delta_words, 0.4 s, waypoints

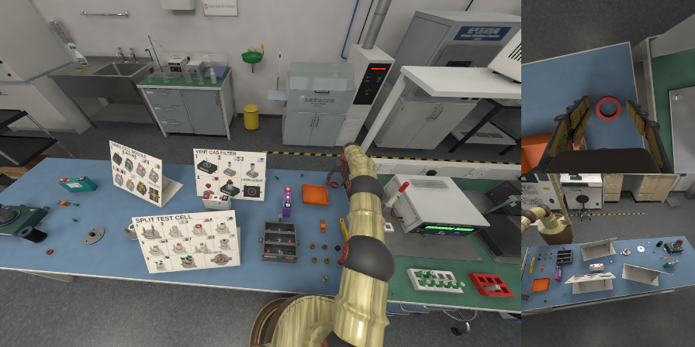R 487 892 710, 0 100 0, 97 -1 -22, 74. Base. Camera 918, 0 75 66, 100 0 0

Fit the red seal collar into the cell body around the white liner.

R down 2 close 35 B500500500
